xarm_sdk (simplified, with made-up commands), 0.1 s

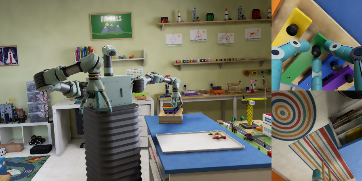R 444 -274 330, 0 0 -100, 0 100 0, 142, tips 0 -82 147, 71 41 147, -71 41 147. L -191 783 119, 0 2 -100, 89 45 1, 27, tips 0 21 147, 18 -11 146, -18 -11 146. Base. Camera 1624 -754 557, -85 51 -11, 52 85 -5
right.set_servo_cartesian([443.7, -274.4, 330.0, -180.0, -0.1, -180.0])
right.set_gripper_position(850)
right.move_thumb(0.0, -81.8, 146.7)
right.move_index(70.7, 40.8, 146.7)
right.move_middle(-70.7, 40.8, 146.7)
left.set_servo_cartesian([-190.9, 782.6, 118.6, 179.5, -1.0, 116.8])
left.set_gripper_position(160)
left.move_thumb(0.0, 21.4, 146.7)
left.move_index(18.4, -10.7, 146.2)
left.move_middle(-18.5, -10.8, 146.3)
base.move(0.0, 0.0, 0.0)

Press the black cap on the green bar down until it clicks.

right.set_servo_cartesian([443.8, -274.5, 330.0, -180.0, -0.1, -180.0])
right.move_index(70.7, 40.8, 146.8)
left.set_servo_cartesian([-190.5, 782.3, 129.1, 179.5, -1.0, 116.9])
left.set_gripper_position(159)
left.move_thumb(0.0, 21.4, 146.0)
left.move_index(18.3, -10.5, 146.7)
left.move_middle(-18.6, -11.0, 146.3)
